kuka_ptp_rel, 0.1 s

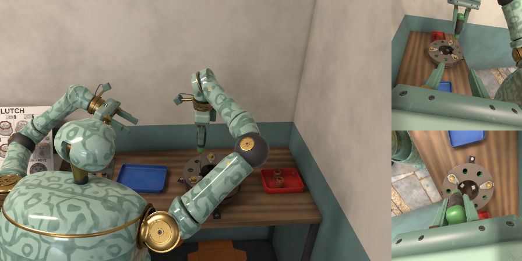R joints 155 42 -111 91 -99 127 -101, 508 -242 271, -2 2 -100, 98 21 -1, 29. L joints 96 35 -46 108 -90 78 142, 494 10 286, 0 -91 -42, -100 0 0, 52. Torso joints 169. Base. Camera -515 -482 991, 81 21 -55, 26 -97 2

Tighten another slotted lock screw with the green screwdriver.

R: PTP_REL {A1 -0.01, A2 0.06, A3 0.07, A4 0.20, A5 0.01, A6 -0.05, A7 0.19}
R: GRIP(0.0)
L: PTP_REL {A1 -0.01, A2 0.05, A3 0.04, A4 0.06, A5 0.02, A6 0.00, A7 0.02}
